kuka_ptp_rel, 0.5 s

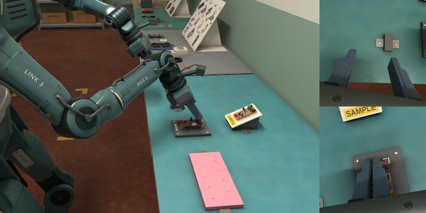R joints 34 0 -40 76 -3 -78 -133, 584 -47 48, 56 -7 -83, -13 -99 0, 3. L joints 63 53 -82 116 -140 62 56, 502 170 133, 57 -17 -81, -28 -96 1, 50. Torso joints 451. Base. Camera 279 -791 494, 21 86 -46, 97 -23 1

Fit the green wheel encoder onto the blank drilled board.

R: PTP_REL {A1 0.55, A2 0.37, A3 0.19, A4 2.92, A5 0.53, A6 -3.04, A7 -0.49}
R: GRIP(48.8)
